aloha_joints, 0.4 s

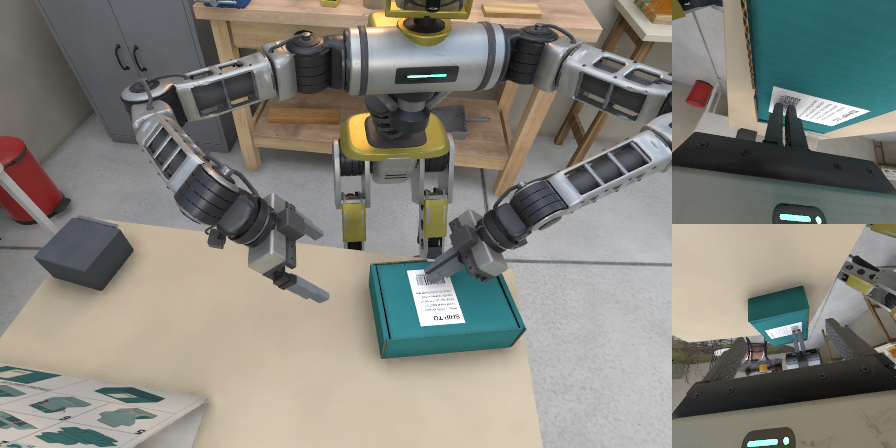R joints 87 67 -81 100 -57 77 -61, 432 -222 178, -2 62 -78, -100 -3 0, 110. L joints 96 35 -108 109 -76 38 -23, 408 -14 89, 3 -62 -78, 100 3 1, 6. Torso joints 336. Base. Camera 785 -211 681, -65 4 -76, 6 100 -1
[1.672, 0.604, -1.890, 1.900, -1.321, 0.656, -0.408, 0.05, 1.527, 1.170, -1.414, 1.740, -0.990, 1.345, -1.063, 1.00, 0.336, 0.000, 0.000, 0.000]

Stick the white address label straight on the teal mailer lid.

[1.748, 0.726, -1.862, 1.944, -1.196, 0.754, -0.508, 0.55, 1.529, 1.169, -1.412, 1.739, -0.990, 1.349, -1.061, 1.00, 0.335, 0.000, 0.000, 0.000]
